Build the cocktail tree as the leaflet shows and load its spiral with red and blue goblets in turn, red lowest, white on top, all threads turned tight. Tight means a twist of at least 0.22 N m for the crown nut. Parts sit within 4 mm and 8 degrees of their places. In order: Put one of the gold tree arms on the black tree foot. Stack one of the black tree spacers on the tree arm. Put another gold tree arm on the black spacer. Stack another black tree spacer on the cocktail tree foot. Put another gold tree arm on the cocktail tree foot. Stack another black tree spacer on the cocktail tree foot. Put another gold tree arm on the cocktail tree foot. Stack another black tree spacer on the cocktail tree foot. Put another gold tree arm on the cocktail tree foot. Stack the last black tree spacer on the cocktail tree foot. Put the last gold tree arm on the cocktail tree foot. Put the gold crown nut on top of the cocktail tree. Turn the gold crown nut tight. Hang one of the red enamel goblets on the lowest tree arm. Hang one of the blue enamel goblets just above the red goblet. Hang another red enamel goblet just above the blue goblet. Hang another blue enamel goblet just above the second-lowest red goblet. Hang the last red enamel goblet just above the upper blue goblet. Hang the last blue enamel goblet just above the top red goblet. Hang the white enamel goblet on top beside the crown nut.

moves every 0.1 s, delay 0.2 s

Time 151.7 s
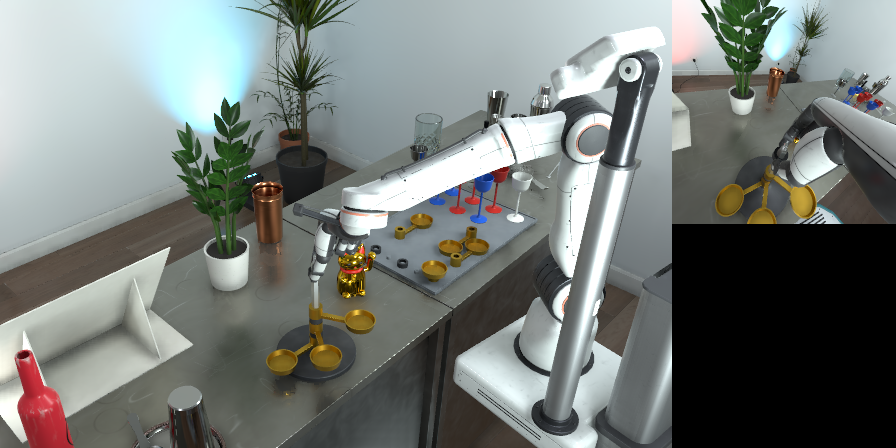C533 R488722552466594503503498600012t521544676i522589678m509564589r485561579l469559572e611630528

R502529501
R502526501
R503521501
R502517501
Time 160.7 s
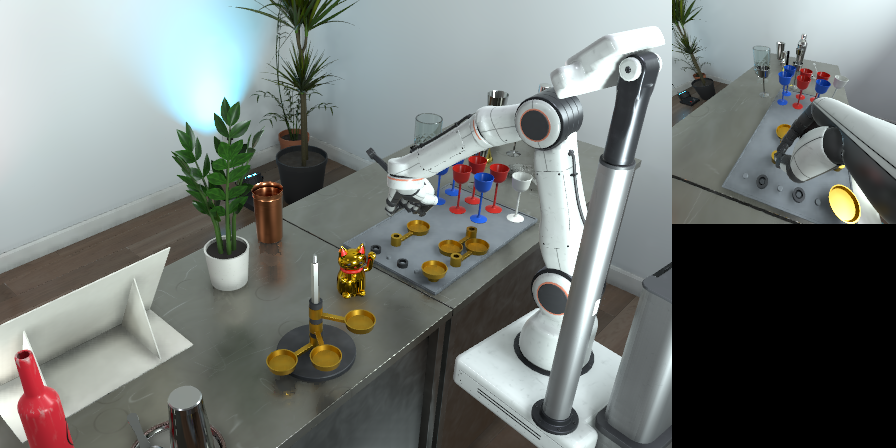C533 R538745653466588534571499571000t522558673i524574674m510563591r486558581l469559573e601633546

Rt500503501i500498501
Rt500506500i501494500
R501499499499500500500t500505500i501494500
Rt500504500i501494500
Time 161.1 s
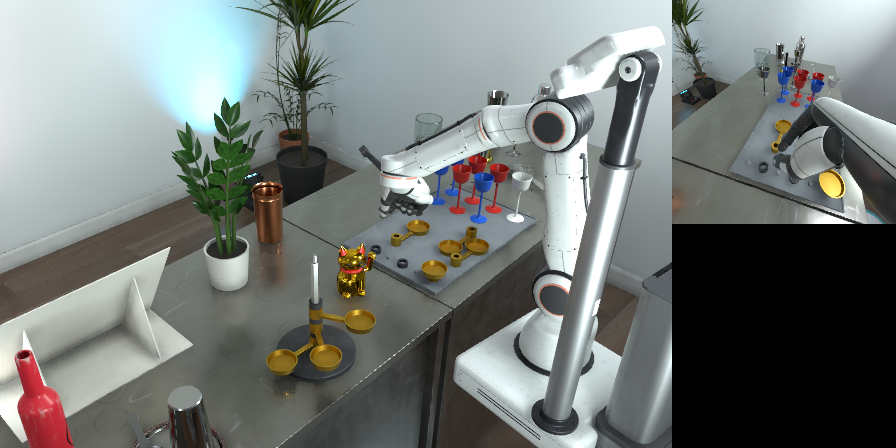C533 R535740646466588534571500571000t521554677i522582679m509562605r486557594l469555584e604632542

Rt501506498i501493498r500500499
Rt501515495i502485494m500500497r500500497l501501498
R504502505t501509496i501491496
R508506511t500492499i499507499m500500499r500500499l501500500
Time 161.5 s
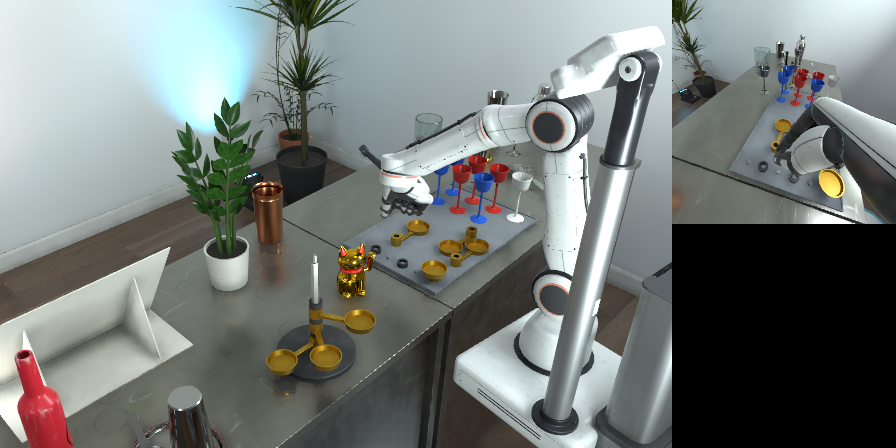C533 R535740645467588533571500571000t521558677i523576679m509562605r486557594l469555584e604632542

R509513516t501481500i499521500m500500502r500500502l500500502
R509519517t500478501i498524501m500500503
R509522517t500481501l500500501
R509522518
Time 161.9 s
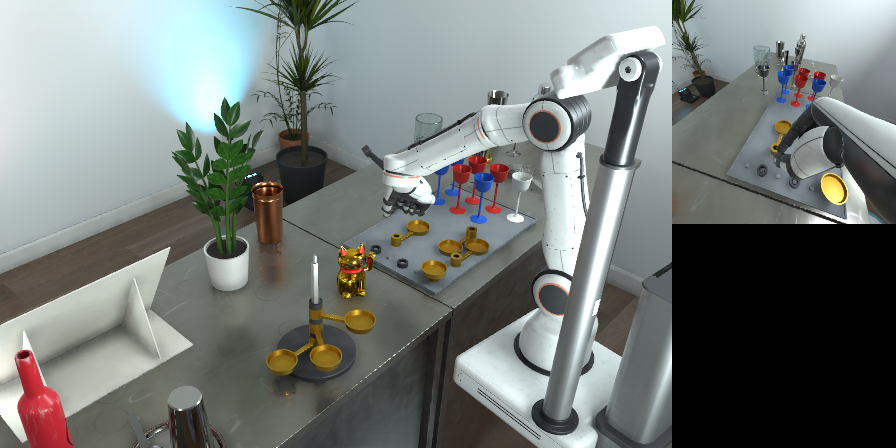C533 R537744651466588532570501571006t522548676i523588678m509562604r486557593l470556584e601633546

R509521518
R509521518501499500500
R509519519
R509518520
